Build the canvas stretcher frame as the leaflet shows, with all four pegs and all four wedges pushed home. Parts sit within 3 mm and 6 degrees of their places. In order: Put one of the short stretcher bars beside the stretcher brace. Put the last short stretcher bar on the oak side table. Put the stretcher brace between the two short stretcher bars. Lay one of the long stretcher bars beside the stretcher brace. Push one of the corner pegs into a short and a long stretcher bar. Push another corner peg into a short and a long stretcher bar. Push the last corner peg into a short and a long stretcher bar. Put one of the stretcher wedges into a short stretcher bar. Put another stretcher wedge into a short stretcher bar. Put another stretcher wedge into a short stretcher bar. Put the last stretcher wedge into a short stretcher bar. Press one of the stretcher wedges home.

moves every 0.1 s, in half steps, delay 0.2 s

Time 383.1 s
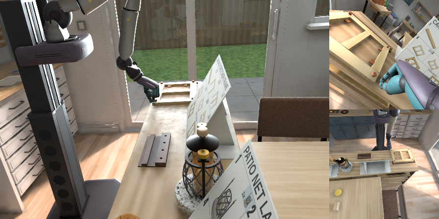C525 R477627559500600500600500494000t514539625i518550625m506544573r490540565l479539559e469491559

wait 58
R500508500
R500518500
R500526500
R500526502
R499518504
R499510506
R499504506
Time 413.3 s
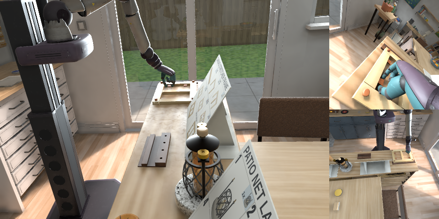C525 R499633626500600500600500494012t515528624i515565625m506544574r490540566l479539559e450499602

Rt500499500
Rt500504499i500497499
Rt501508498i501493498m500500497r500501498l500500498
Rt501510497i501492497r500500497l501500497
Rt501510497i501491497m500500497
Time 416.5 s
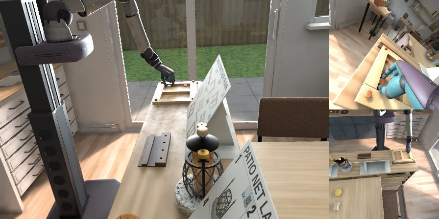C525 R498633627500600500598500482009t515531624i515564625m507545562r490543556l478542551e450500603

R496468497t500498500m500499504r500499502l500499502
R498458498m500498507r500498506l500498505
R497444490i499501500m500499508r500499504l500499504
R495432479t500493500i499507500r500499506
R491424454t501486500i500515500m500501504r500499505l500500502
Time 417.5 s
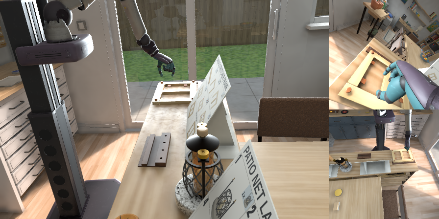C525 R496612615501600500598499483031t515515624i515579625m506543573r490540565l478540557e447479596

R490454377l500500501
R490460377l500499501
R491468383
R491476396
R494484416
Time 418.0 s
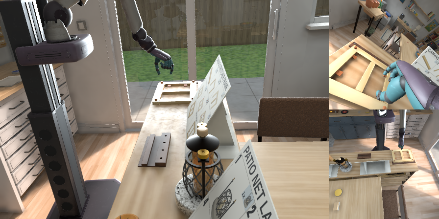C525 R494602591500600500598500482032t515514624i515579625m506543574r490540566l479539559e447466582

R495492439
R497498463
hold
R499498494
hold
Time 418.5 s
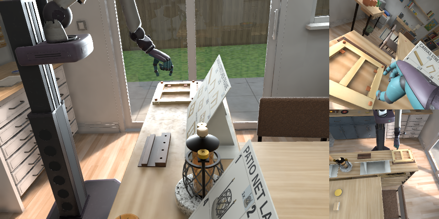C525 R493599577500600500598500482032t515514624i515579625m506543574r490540566l479539559e449462570

hold
hold
hold
hold
hold
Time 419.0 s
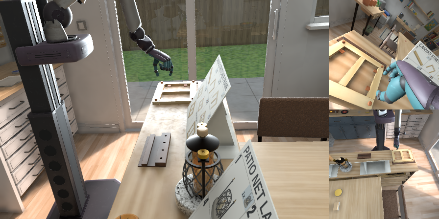C525 R493599576500600500598500482032t515514624i515579625m506543574r490540566l479539559e449462570

hold
hold
hold
hold
hold
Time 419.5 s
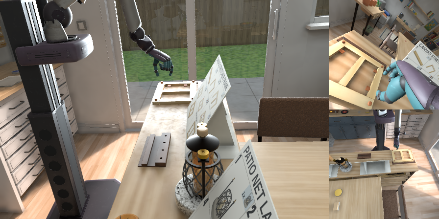C525 R493599576500600500598500482032t515514624i515579625m506543574r490540566l479539559e449462570

done
